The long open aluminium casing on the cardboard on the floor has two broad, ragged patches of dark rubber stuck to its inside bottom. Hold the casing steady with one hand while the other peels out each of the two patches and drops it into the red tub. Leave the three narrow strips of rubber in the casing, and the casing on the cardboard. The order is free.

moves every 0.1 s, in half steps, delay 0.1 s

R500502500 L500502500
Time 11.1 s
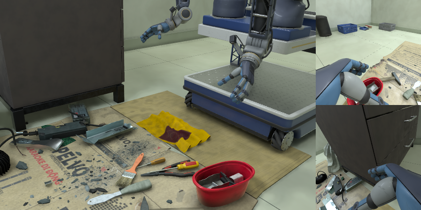C524 R493582636463548421414514549081t513490603i518589604m503590605r489590602e531481685 L558590484427567487475491597081t513510603i518411604m503411605r489410602e580482491

Rt506503501i500503499m500501500
Rt531522501i501508497m500508499r500503499
Rt549548489i503521488m500519496r499511496
R498502499t544570472i504527481m500530487r497524487
Rt512577460i504524481m500529483r496526483
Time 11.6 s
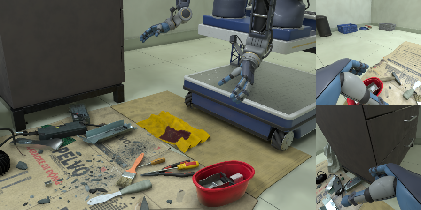C524 R493582636463548421414514549078t541507604i519597601m503598605r489593601e531482685 L558589484427567487475492597081t513510603i518411604m503411605r489410602e580482491

Rt490556467i502514486m500516489r497519486
Ri501503497m501508493r498507493
Rt489509497i499497503
Rt494496505i494478517m500485510r500490508
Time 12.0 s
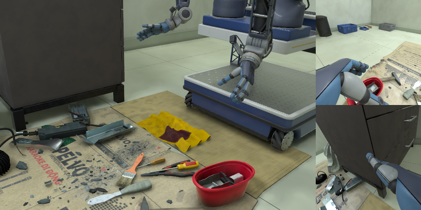C524 R493582636463548421414514549027t554582565i522619584m503624590r486619585e531482685 L558590484427567487475492597081t513510603i518411604m503411605r489410602e580482491

Rt492483510i492450523m499439513r502456516
Rt484471509i494433517m501415486r505424497
Rt475463501i497446507m502430463r506427465
Rt476470496i500469499m503467461r505457456
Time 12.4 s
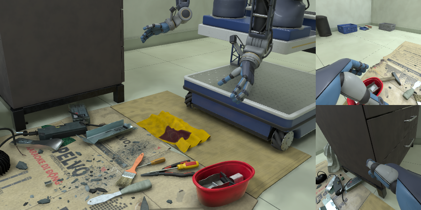C524 R493582636463548421414514549000t543571574i514575607m503569602r487576601e531482685 L558590484427567487475492597081t513510603i518411604m503411605r489410602e580482491

Rt483479494i500488498
Rt492490497m500499493
Rm500500498r500500497
Rt499499499i500496499 Lm500501500
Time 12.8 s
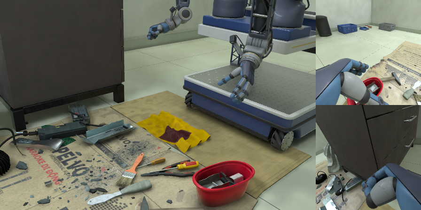C524 R493582636463548421414514549000t520539570i514545606m505537563r492533557e531482685 L558589484427567487475492597081t513510603i518411604m503411605r489410602e580482491

Rt499499499 Li498500500m500516499r500509501
Rt499499499r500500499 Li496500500m500537488r500536496
Rt499499499 Li496500500m501548468r502554473
Rt499499499i500499500 Li497500500m502537463r502546457
